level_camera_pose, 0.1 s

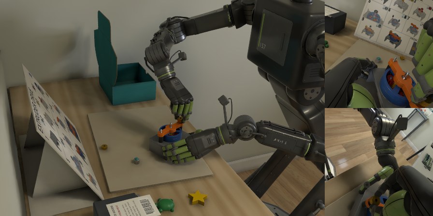R 88 617 1079, 0 100 1, 70 0 -72, 5, tips 15 32 124, 16 61 125, 7 45 63, -10 43 56, -22 42 51. L 81 681 1025, -62 54 57, 68 1 73, 96, tips 17 16 121, 21 -111 121, 5 -110 125, -12 -104 122, -28 -104 103. Base. Camera 1529, 2 48 88, 100 -5 0
R522654520500600501570500428005t500500500i500500500m500500500r500500500l500500500 L520670506438554557568501573096t500500500i500500500m500500500r500500500l500500500 B500500500

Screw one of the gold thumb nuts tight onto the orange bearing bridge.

R522654520501600500537500407000t502511497i502488496m500500501 L520670506438554557568500573096t497488502i498513504m500511502r502504501
